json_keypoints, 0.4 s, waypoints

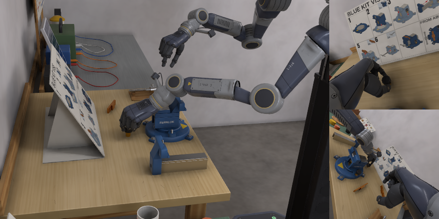R 472 -260 191, 33 8 -94, 71 63 30, 26, tips 15 18 124, 15 75 126, 6 44 74, -10 40 66, -22 39 60. L 660 -36 33, 25 -25 -93, -94 -28 -18, 14, tips 15 -24 124, 16 -62 125, 6 -44 66, -10 -41 58, -21 -40 53. Base. Camera 823 1211 692, -21 -88 -42, -98 21 4
{"right": {"points": [432.1, -269.6, 303.7, 455.1, -274.9, 183.8, 488.1, -245.7, 197.8], "thumb": [14.8, 18.0, 124.3], "index": [15.1, 74.9, 125.7], "middle": [6.3, 43.6, 74.2], "ring": [-9.9, 40.0, 65.8], "little": [-21.5, 38.7, 59.7]}, "left": {"points": [629.3, -6.3, 144.8, 643.7, -41.2, 29.7, 675.3, -31.7, 35.6], "thumb": [15.1, -24.3, 124.4], "index": [16.2, -61.8, 125.4], "middle": [6.3, -43.9, 65.9], "ring": [-9.6, -40.9, 58.3], "little": [-21.0, -39.5, 53.4]}, "base": [0.0, 0.0, 0.000]}

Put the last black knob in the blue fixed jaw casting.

{"right": {"points": [432.0, -269.6, 303.8, 454.9, -275.0, 183.8, 488.0, -245.7, 197.9], "thumb": [14.2, 18.2, 124.3], "index": [14.9, 74.8, 125.7], "middle": [6.1, 43.8, 73.7], "ring": [-9.9, 40.0, 65.7], "little": [-21.3, 38.7, 59.7]}, "left": {"points": [622.9, -3.6, 192.2, 643.6, -37.0, 78.4, 662.5, -31.7, 82.0], "thumb": [16.4, -40.4, 120.6], "index": [18.0, -48.0, 120.7], "middle": [6.3, -43.9, 63.1], "ring": [-10.1, -42.2, 56.3], "little": [-21.0, -40.6, 51.5]}}
